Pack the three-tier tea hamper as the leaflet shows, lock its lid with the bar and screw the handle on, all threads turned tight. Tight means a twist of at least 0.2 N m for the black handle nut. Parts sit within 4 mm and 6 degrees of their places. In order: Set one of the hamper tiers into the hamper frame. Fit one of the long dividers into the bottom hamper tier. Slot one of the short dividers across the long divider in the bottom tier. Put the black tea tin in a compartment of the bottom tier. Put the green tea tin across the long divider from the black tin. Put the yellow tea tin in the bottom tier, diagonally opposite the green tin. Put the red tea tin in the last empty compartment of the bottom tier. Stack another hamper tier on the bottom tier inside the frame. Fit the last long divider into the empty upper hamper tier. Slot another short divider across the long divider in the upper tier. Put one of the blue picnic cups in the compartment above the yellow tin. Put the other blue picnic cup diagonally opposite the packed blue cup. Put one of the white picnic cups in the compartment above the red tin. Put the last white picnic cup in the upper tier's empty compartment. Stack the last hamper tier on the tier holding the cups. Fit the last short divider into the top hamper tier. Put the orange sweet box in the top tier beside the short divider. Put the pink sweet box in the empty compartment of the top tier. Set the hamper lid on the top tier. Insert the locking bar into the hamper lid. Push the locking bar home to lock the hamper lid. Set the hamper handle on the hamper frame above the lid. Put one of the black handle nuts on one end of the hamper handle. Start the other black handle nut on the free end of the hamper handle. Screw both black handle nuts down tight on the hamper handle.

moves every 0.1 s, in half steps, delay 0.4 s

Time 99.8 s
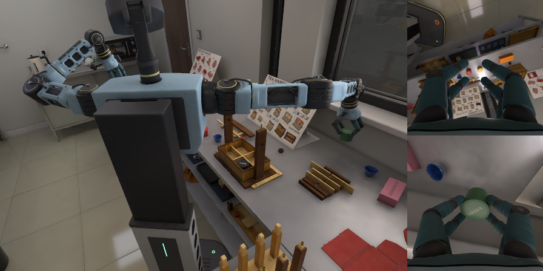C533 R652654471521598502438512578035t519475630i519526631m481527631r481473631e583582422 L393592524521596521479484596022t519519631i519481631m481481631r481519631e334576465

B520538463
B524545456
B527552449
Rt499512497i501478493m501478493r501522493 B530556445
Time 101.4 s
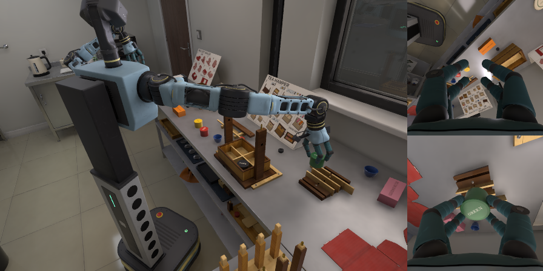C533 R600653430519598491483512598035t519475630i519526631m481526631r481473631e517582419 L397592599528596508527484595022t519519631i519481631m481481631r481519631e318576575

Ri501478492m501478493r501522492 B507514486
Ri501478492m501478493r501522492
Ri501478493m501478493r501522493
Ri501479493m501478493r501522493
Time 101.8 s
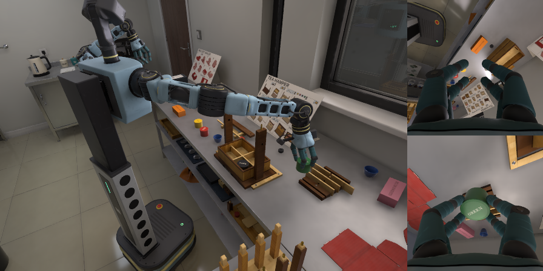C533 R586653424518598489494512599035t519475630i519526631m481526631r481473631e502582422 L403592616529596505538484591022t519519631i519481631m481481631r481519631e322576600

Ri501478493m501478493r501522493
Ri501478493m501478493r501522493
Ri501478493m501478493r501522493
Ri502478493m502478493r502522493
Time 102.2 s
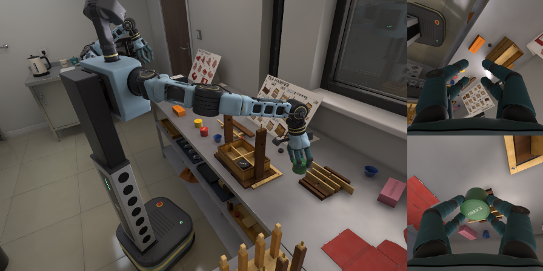C533 R583653423518598489496512599035t519475630i519526631m481526631r481473630e498582423 L405592619529596504540484590022t519519631i519481631m481481631r481519631e323576605

Ri502478493m502478493r502522493
Ri502478493m502478493r502522493
Ri502478493m502478493r502522493
Ri502478493m502478493r502522493
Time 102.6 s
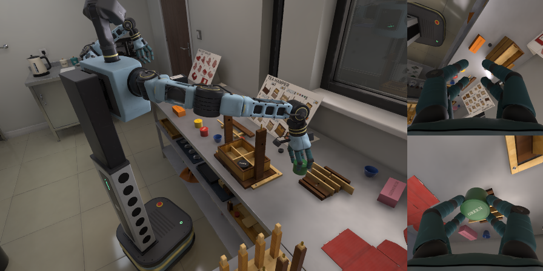C533 R583654423518598489496512599035t519475630i519526631m481526631r481473630e499582423 L406592619529596504540484590022t519519631i519481631m481481631r481519631e323576605

Ri502478493m502478493r502522493
Ri502478493m502478493r502522493
Ri502478493m502478493r502522493
R496478499i502478493m502478493r502522493
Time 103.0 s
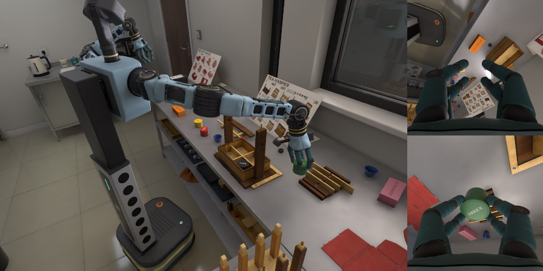C533 R583654423518598489496512599035t519475630i519526631m481526631r481473630e499582423 L406592618529596504540484590022t519519631i519481631m481481631r481519631e323576605

R498450501i502478493m502478493r502522493
R497414522500496500500i502478493m502478493r502522493
R496388549500490500500i502478493m502478493r502522493
R495392589500480500500i502478493m502478493r502522493
R494416628500472500500i502478493m502478493r502522493
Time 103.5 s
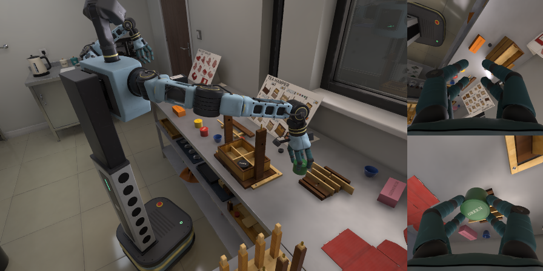C533 R583653423518598489496512599035t519475630i519526631m481526631r481473630e498582423 L406592618529596504540484590022t519519631i519481631m481481631r481519631e323576605

R487450657498464500500t499512497i502478492m502478492r502522492
R477474671498460500500i502478492m502478492r502522492
R446490664500458500500i502478493m502478493r502522493
R411496645502458500500i502479493m502479493r502522493
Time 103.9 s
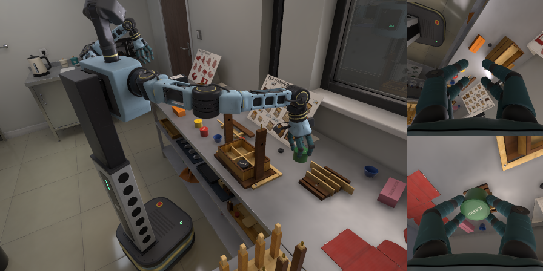C533 R583639429518598490492512599035t519475630i519526631m481526631r481473630e497581422 L406592618529596504540484590022t519519631i519481631m481481631r481519631e323576605

R372498603502462500500i502479493m502479493r502522493
R345500553502470500500i502479493m502479493r502522493e436524431
R346516508501480502500i502479492m502479493r502522492e424530422
R364544477i502479492m502479493r502522492e419534427
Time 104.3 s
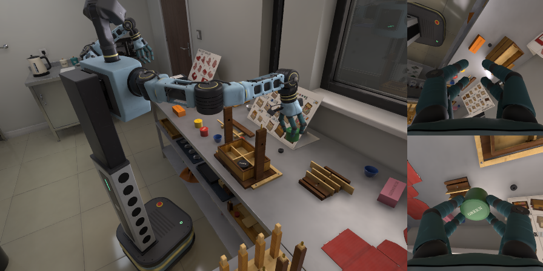C533 R581633453520598493473513595035t519475630i519526631m481526631r481473630e500579425 L406592619529596504540484590022t519519631i519481631m481481631r481519631e323576605

R400588470i502479492m502479493r502522492
R436628474i502479493m502479493r502522493
R464642485i502479493m502479493r502522493
R482630491i502479493m502479493r502522493
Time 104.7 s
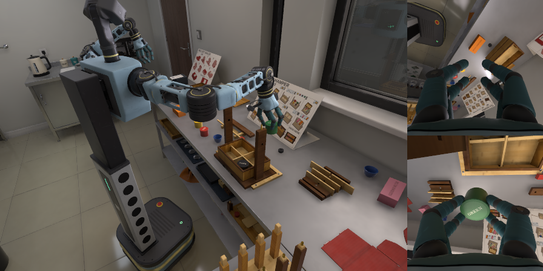C533 R561633466523597496457513589035t518475630i519526631m481526631r481473630e492582416 L406592619529596504540484590022t519519631i519481631m481481631r481519631e323576605

R489592493i502479493m502479493r502522493
R493552496i502479493m502479493r502522493
R495522497i502479493m502479493r502522493
Ri502479493m502479493r502522493
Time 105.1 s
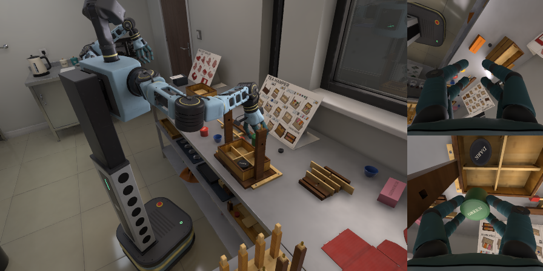C533 R548649462521598497455513588035t518475630i519526630m481526631r481473630e484585410 L405592618529596504540484590022t519519631i519481631m481481631r481519631e323576605

Ri502479493m502479493r502522493
Ri502479493m502479493r502522493
Ri502479493m502479493r502522493
Ri502479493m502479493r502522493
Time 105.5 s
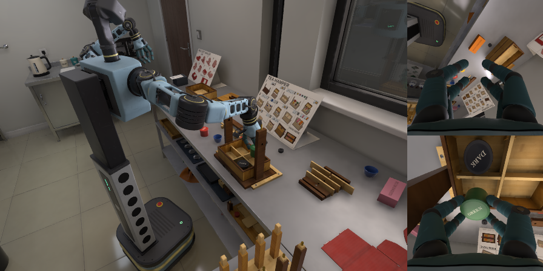C533 R548661462521598497455512588035t518475630i519526630m481526631r481473630e485584410 L406592619529596504540484590022t519519631i519481631m481481631r481519631e323576605

R498502500i502479493m502479493r502522493
R498512500i502479493m502479493r502522493
R500530498i502479493m502479493r502522493
R500554498i502479493m502479493r502522493
R500570500i502479493m502479493r502522493e522504520
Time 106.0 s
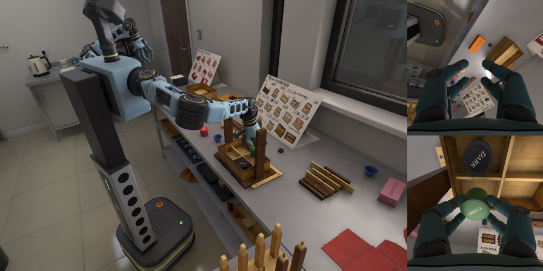C533 R547661462521598497455512588035t518475630i519526630m481526631r481473630e485584410 L406592619529596504540484590022t519519631i519481631m481481631r481519631e323576605

R498572500i502479493m502479493r502522493
R498560500i502479493m502479493r502522493
R499538498i502479493m502479493r502522493
Ri502479493m502479493r502522493
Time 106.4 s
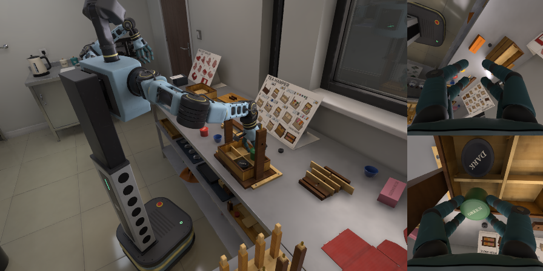C533 R548667462521598497455512588035t518475630i519526630m481526631r481473630e487584412 L406592619529596504540484590022t519519631i519481631m481481631r481519631e323576605

Ri502479493m502479493r502522492
R496500499i502479493m502479493r502522492
Ri502479493m502479493r502522492
Ri502479493m502479493r502522493
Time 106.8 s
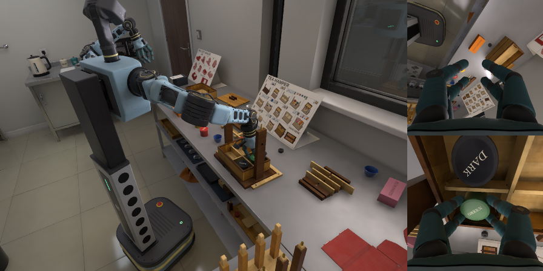C533 R548676462521598497455512588035t518475630i519526630m481526631r481473630e490585415 L406592619529596504540484590022t519519631i519481631m481481631r481519631e323576605

Rt500508498i502486496m502486496r502515496
R498500500t500502499i500497499m500497499r500504499
R498502500t500498500i500502500m500502500r500498500
Rt500496500i500503500m500503500r500497500
R498498500t500494500i500505500m500505500r500495500
R498488500t500493500i500506500m500506500r500494500
R498474500t500495501i500505501r500495501
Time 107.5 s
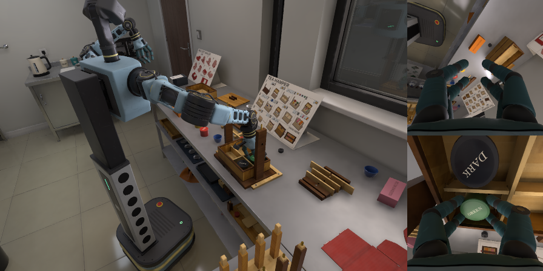C533 R548676462521598497455512588036t519474630i519526630m481527631r481472630e491585415 L406592619529596504540484590022t519519631i519481631m481481631r481519631e323576605

R498452500t500498501i500503501m500503501r500498501
R500426500
R500388500r500501500
R501358513m500499500
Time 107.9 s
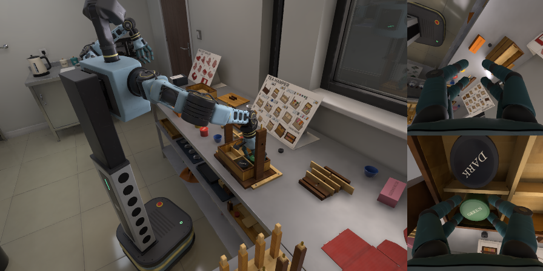C533 R548676462521598497455512588046t519469630i519531630m481531631r481468630e491585415 L406592619529596504540484590022t519519631i519481631m481481631r481519631e323576605

R503348540501500502500
R506362576501500504500
R511402618502500507500
R515440650502502509500
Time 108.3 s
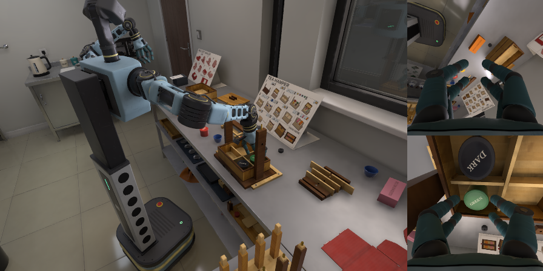C533 R548667462521598497455512588051t519466631i519534631m481534631r481466631e487585412 L406592619529596504540484590022t519519631i519481631m481481631r481519631e323576605

R516470671504502509500
R513486678504502509500
R502494679506502510500
R480496676506502510500e564476637
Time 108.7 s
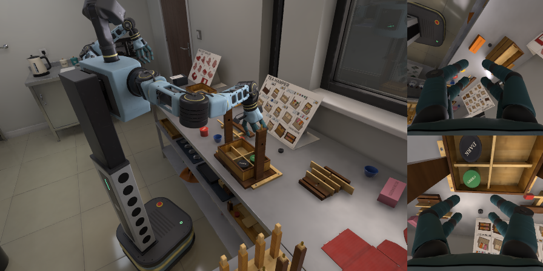C533 R549646471520598498455511589051t519466631i519534631m481534631r481466631e489583414 L405592618529596504540484590022t519519631i519481631m481481631r481519631e323576605

R449498667508502508500e547476622
R417498655508502508500
R389498636508502508500
R368498620506502510500
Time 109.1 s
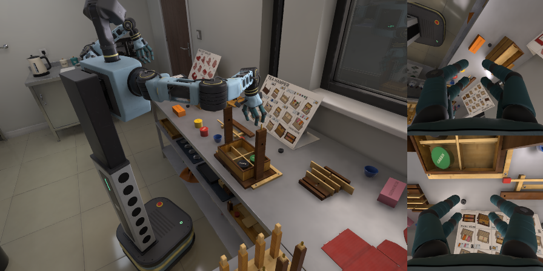C533 R552642497514599499455507589051t519466631i519534631m481533631r481466631e504579432 L406592619529596504540484590022t519519631i519481631m481481631r481519631e323576605

R356500609506502510500
R351500604506502510500e508494578
R349500604508502510500e505492583
R349500604508502510500
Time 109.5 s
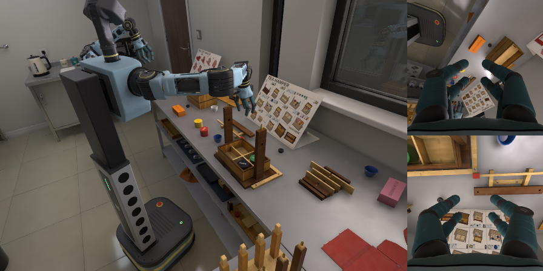C533 R542642522509600502456502590051t519466631i519534631m481533631r481466631e511576450 L406592619529596504540484590022t519519631i519481631m481481631r481519631e323576605

R349500604508502510500
R350502602506502510500
R350504602505502512500e481502613
R353516598505502512500e472506617
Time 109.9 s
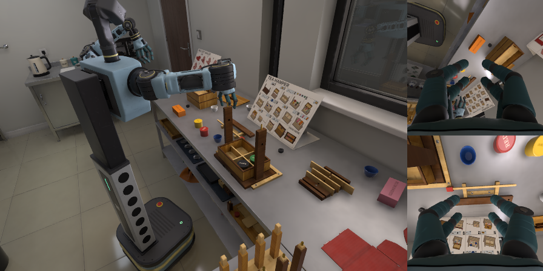C533 R521642540505600505457498590051t519466631i519534631m481533631r481466631e512575461 L405592619529596504540484590022t519519631i519481631m481481631r481519631e323576605

R365546589508502510500 Le502498500
R388584574506502508500
R422624551
R454646528
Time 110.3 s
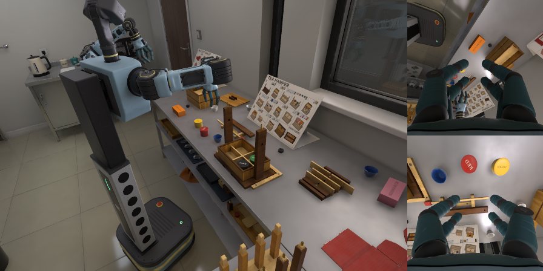C533 R495642558500600508459493591051t519466631i519534631m481533631r481466631e510575482 L405592619529596504540484590022t519519631i519481631m481481631r481519631e323576605

R479642509
R494616501
R499574496504500501500
R499538496
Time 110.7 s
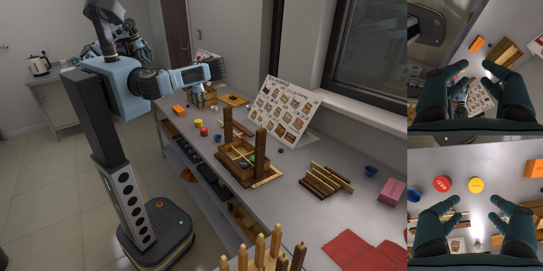C533 R480652570496600509460490591051t519467631i519534631m481533631r481466631e506579494 L405592619529596504540484590022t519519631i519481631m481481631r481519631e323576605

hold
hold
hold
hold
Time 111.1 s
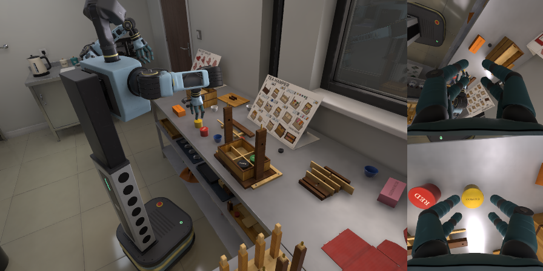C533 R477672571495599510460489591051t519467631i519534631m481533631r481466631e503589498 L405592619529596504540484590022t519519631i519481631m481481631r481519631e323576605

hold
hold
R501500494
hold
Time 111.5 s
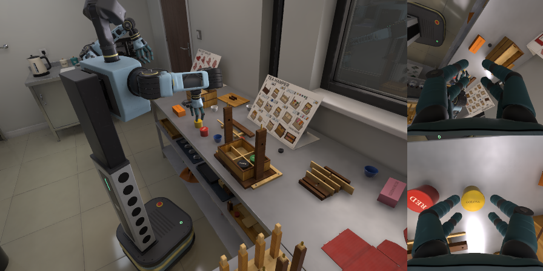C533 R477673571495599511460488591051t519467631i519534631m481533631r481466631e503590498 L405592619529596504540484590022t519519631i519481631m481481631r481519631e323576605

hold
R501500496
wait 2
R501500496t500494500i500505500m500506500r500495500
R501504496
R500520498t500495500m500505500
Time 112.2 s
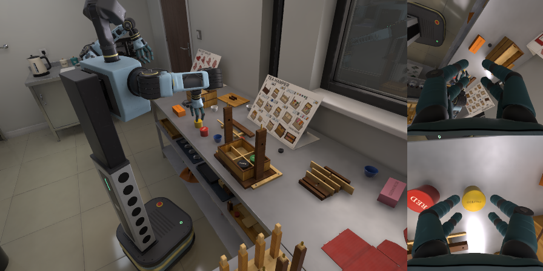C533 R477674571495599511460488591051t519467631i519534631m481533631r481466631e504590498 L405592619529596504540484590022t519519631i519481631m481481631r481519631e323576605

R500536500
R500546500
R502544500
R501532496
hold
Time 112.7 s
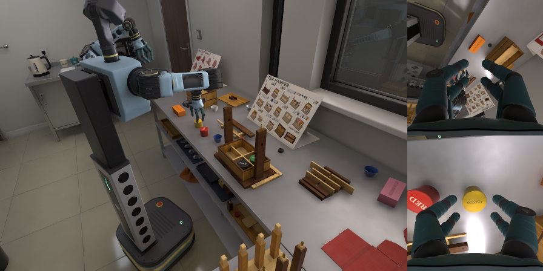C533 R477676571495599511460488591061t519461631i519538631m481538631r481462631e503592498 L405592619529596504540484590022t519519631i519481631m481481631r481519631e323576605

hold
hold
R500500498
hold
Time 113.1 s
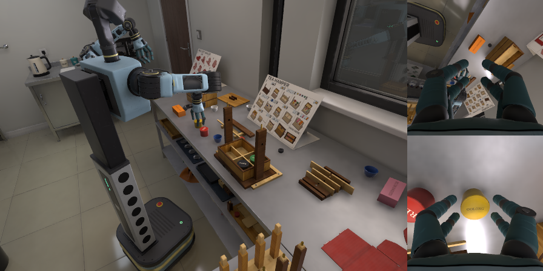C533 R477682571495599511460488591061t519461631i519538631m481539631r481462631e502594499 L405592619529596504540484590022t519519631i519481631m481481631r481519631e323576605

Rt500505500i500495500m500495500r500505500
hold
R500500498t500505500r500505500
Rt500505500i500495500m500495500r500505500
Rt500505500i500495500m500495500r500505500
Rt500505500i500495500m500495500r500505500
